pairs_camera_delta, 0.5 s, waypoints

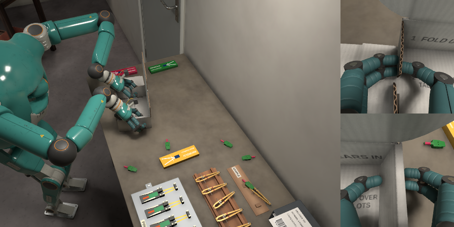R -117 51 1282, 68 53 51, 15 58 -80, 33, tips 0 -33 130, 12 17 131, -12 17 131. L -164 -100 1432, 73 39 56, 17 69 -70, 0, tips 0 10 129, 12 -5 130, -12 -5 131. Base. Camera 986, -1 -69 -72

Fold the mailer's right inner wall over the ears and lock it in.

R: position x=+6 y=+6 z=-3 rotation rx=-2.2 ry=+0.8 rz=-1.1 grip=-18 thumb thumb_x=+0 thumb_y=-1 thumb_z=+2 index index_x=+0 index_y=-9 index_z=+0 middle middle_x=+0 middle_y=-9 middle_z=+0 | L: position x=+0 y=+4 z=+7 rotation rx=+0.2 ry=-0.1 rz=-0.2 grip=+1 thumb thumb_x=+0 thumb_y=-17 thumb_z=-12 index index_x=+0 index_y=+15 index_z=-8 middle middle_x=+0 middle_y=+15 middle_z=-12 | base forward=+0 left=+0 turn_left=+0.0
